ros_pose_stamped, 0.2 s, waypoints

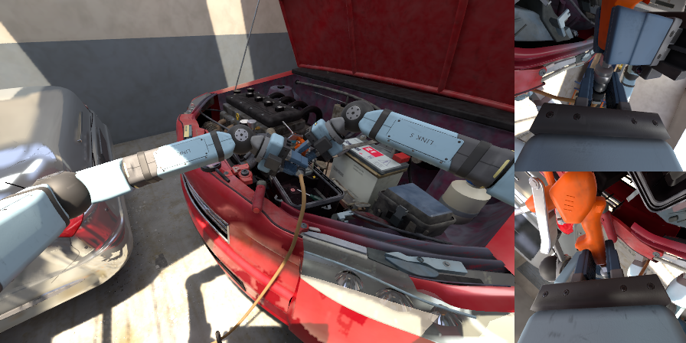R 696 1 250, -2 70 -72, -14 -71 -69, 19. L 633 2 252, 2 -93 -37, 3 -37 93, 22. Camera 153 18 572, 79 17 -58, 21 -98 0
right_pose: {position: {x: 0.6963, y: 0.0005, z: 0.2498}, orientation: {x: -0.925, y: 0.064, z: 0.034, w: 0.374}}
right_gripper: {position: 0.0190}
left_pose: {position: {x: 0.6334, y: 0.0023, z: 0.2522}, orientation: {x: 0.828, y: 0.018, z: 0.002, w: 0.560}}
left_gripper: {position: 0.0224}

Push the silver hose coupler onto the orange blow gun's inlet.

right_pose: {position: {x: 0.6973, y: 0.0007, z: 0.2498}, orientation: {x: -0.925, y: 0.064, z: 0.034, w: 0.374}}
right_gripper: {position: 0.0590}
left_pose: {position: {x: 0.6340, y: 0.0021, z: 0.2523}, orientation: {x: 0.829, y: 0.018, z: 0.003, w: 0.559}}
left_gripper: {position: 0.0000}
